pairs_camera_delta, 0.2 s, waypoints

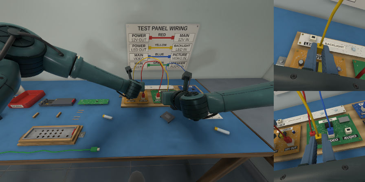R 148 13 477, -3 -13 99, 100 -2 3, 12. L -20 -34 591, -1 -12 99, 100 -2 1, 12. Base. Head 0 34. Camera 1183, 0 -83 -56

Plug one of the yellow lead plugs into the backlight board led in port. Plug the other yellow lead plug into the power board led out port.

R: grip=-12 | L: position x=-2 y=-3 z=+4 grip=-12
